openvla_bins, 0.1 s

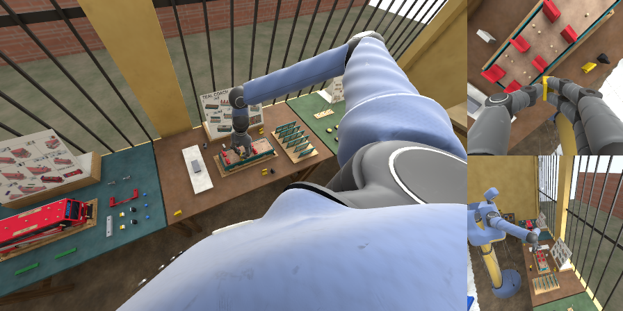R 45 -10 902, 5 56 82, 91 31 -27, 2, tips 0 -13 176, 15 11 178, -15 12 178. Base. Head -27 57. Camera 918, 0 -55 -84

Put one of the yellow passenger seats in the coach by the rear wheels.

119 120 132 128 114 106 0 128 128 128 128 128 128 128 128 128 128 128 128 128 128
